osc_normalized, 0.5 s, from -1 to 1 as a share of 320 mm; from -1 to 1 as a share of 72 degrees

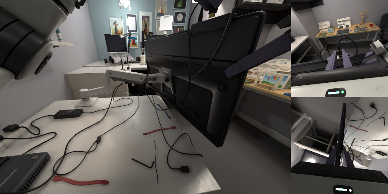R 459 -201 352, 72 21 -66, -42 89 -18, 24. L 536 -129 520, 40 -81 -42, -91 -42 -5, 20. Base. Head 7 26. Camera 161 11 401, 89 11 -44, 12 -99 0

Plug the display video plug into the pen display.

[0.000, 0.000, 0.000, 0.000, 0.000, 0.000, 1.00, 0.000, -0.001, -0.005, 0.064, 0.000, -0.003, 1.00, 0.000, 0.000, 0.000, 0.000, 0.000]
